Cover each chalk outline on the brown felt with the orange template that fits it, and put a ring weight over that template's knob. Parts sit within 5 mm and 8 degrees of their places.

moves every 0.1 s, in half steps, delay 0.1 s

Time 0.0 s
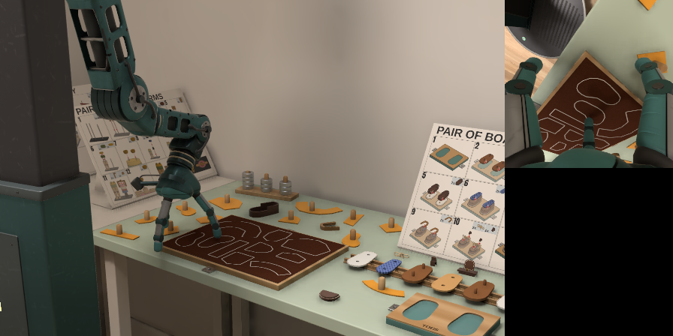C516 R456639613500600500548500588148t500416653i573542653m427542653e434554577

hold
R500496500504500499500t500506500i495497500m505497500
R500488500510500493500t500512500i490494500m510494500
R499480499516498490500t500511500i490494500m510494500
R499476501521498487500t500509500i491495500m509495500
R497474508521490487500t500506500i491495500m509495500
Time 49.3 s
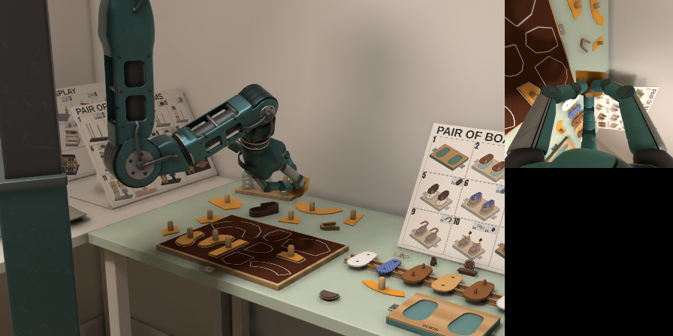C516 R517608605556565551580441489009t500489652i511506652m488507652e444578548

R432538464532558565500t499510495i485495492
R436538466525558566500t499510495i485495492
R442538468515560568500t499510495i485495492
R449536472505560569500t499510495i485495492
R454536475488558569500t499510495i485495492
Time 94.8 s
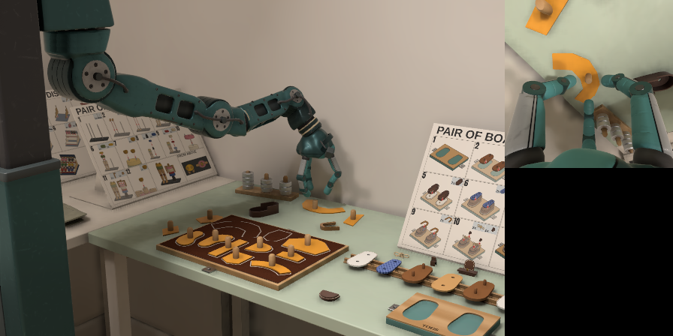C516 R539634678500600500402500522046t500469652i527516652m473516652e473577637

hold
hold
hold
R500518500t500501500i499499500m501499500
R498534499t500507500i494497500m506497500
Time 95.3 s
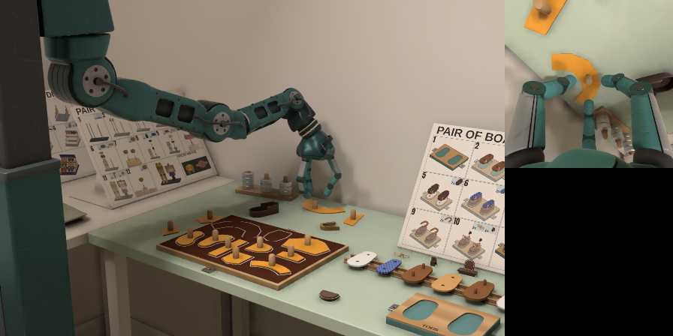C516 R539635678500600500402500522046t500469652i527516652m473516652e473578637

R498538499498500499500t500511500i490494500m510494500
R500532500t500511500i490494500m510494500
R502520501t500511500i490494500m510494500
Rt500501500i498499499m502499499
R500502500t500505498i494496497m506496497
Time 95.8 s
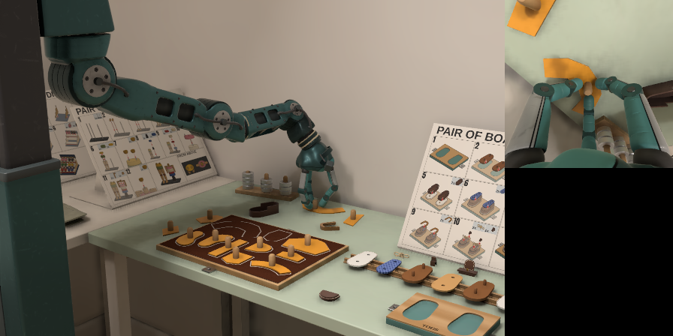C516 R539643678500600499402500522022t500481652i517510653m483510653e473577637

Rt500504500i497498500m503498500
R498500499t500504501m502499501
R500496500t500502501m501499501
R500492500t500501499i499499499m501499499
R500484500t500505497i494496496m507496496
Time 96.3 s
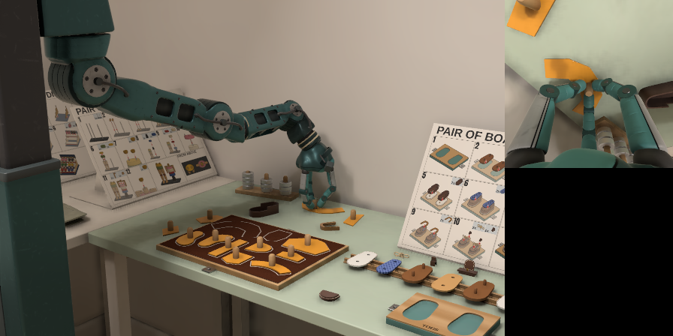C516 R539643678500600499402500522013t500486653i513507652m487508652e473578637

R500474500t500509495i489494493m511494493
R499470502t500509495i489493493m512493493
R500474500m511494494
R500484500
hold
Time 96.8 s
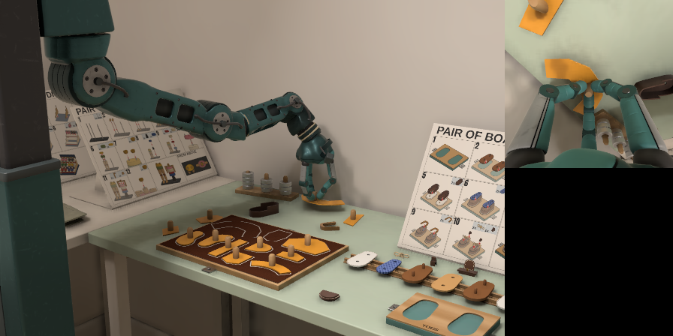C516 R539637678500600500402500522009t500487651i511506651m489507651e473578637

R500498500
hold
hold
R500496500
R500490500e498496499
R500482500e498486499
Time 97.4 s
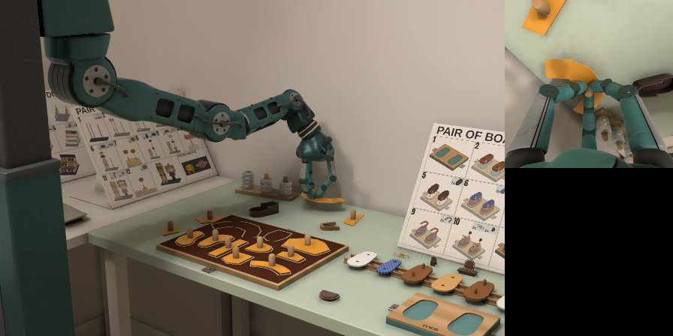C516 R539636678500600499402500522009t500487651i511506651m489507651e473578637

R500474500e498472499
R500464500e498464499
R500454500e498462499
R500452500e498464499
R500460500i490494495e498466499
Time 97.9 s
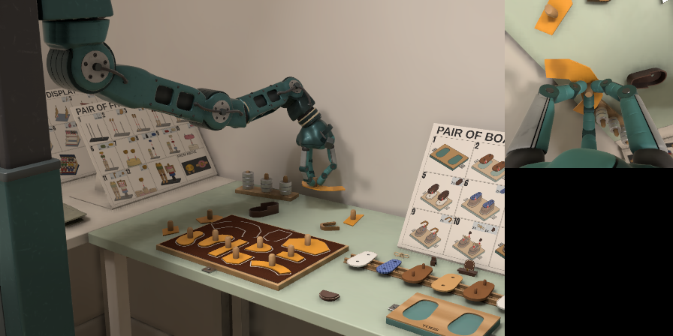C516 R539626678500600500402500522009t500487651i511506651m489507651e473572637

R500466500e498466499
R500468500e498466499
R500466500e498466499
R498466499e498466499
R500464500e498462499
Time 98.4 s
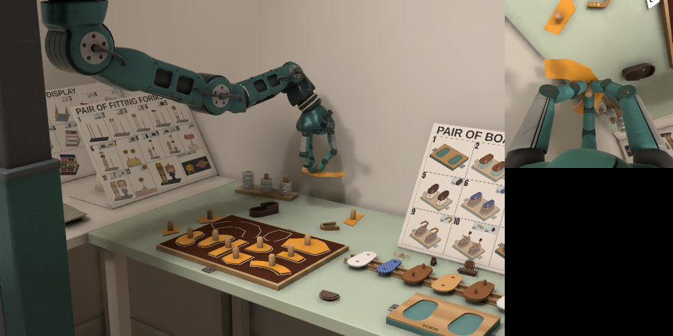C516 R539617678500600499402500522009t500487651i511506651m489507651e473563637

R500462500e498462499
R500462500e498464499
R500464500e498464499
R500466500e498464499
R500466500e498464499
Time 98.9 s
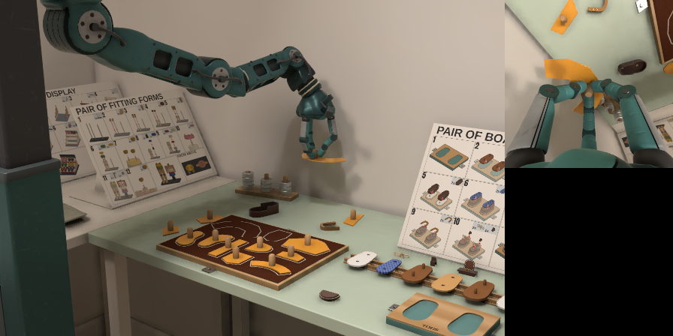C516 R539608678500600499402500522009t500487651i511506651m489507651e473553637

R500462500e498464499
R500462500e498464499
R500464500e498466499
R500468500t500509495i491494495m510494495e498466499
R500466500e498466499
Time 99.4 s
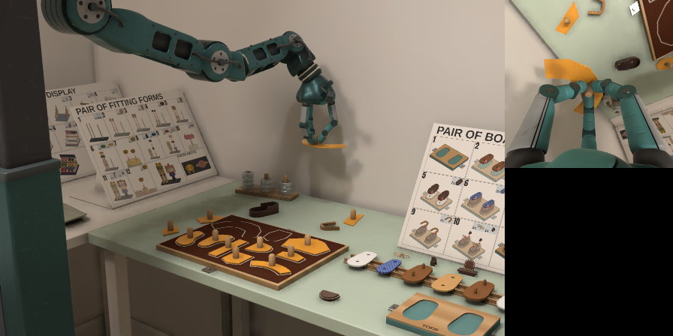C516 R539598678500600499402500522009t500487651i511506651m489507651e473544637

R500466500e498466499
R500466500e498466499
R500464500e498466499
R500464500e498466499
R500466500e498466499
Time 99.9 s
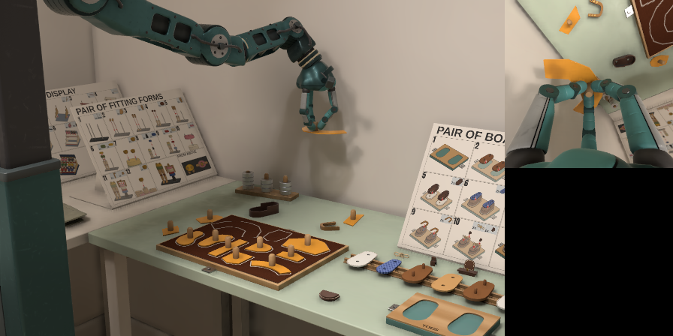C516 R539589678500600499402500522009t500488651i511506651m488507651e473535637

R500468500e498466499
R500466500e498466499
R500464500e498466499
R500466500e498466499
R500466500e498466499
